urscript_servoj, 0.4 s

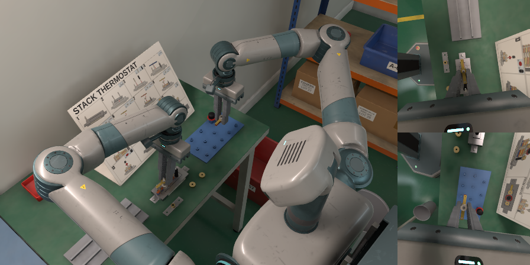R joints 110 52 -97 118 -75 92 -32, 517 -265 104, 0 0 -100, 99 13 0, 18. L joints 105 12 -99 108 105 -92 12, 493 13 53, -3 20 -98, 99 16 0, 17. Torso joints 554. Base. Camera -79 407 1026, 49 -46 -74, -69 -72 -1
servoj([1.9246, 0.9027, -1.7004, 2.0520, -1.3090, 1.6041, -0.5583]) # right
rq_move(219) # right
servoj([1.8398, 0.2124, -1.7262, 1.8767, 1.8299, -1.5979, 0.2078]) # left
rq_move(221) # left
set_torso([0.554])
set_base([0.000, 0.000, 0.0000])

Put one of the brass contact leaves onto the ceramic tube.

servoj([1.9237, 0.9034, -1.7011, 2.0526, -1.3105, 1.6034, -0.5586]) # right
rq_move(236) # right
servoj([1.8275, 0.2730, -1.7049, 1.9256, 1.8032, -1.5248, 0.2041]) # left
rq_move(238) # left
set_base([0.000, 0.000, 0.0003])
